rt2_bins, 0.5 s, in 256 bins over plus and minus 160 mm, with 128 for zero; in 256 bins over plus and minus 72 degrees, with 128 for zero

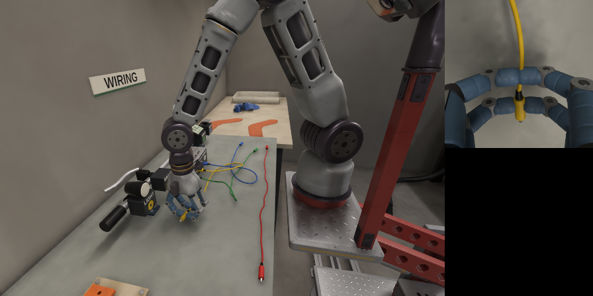R 672 176 30, -1 0 -100, -98 19 1, 0, tips 18 -5 128, 18 4 129, -18 11 128, -18 -10 128. Base. Camera 452 629 469, 22 -88 -42, -97 -22 -3

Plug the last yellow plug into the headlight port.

0 128 129 144 127 128 75 255 128 128 128 128 128 128 128 128 128 128 128 128 128 128 128
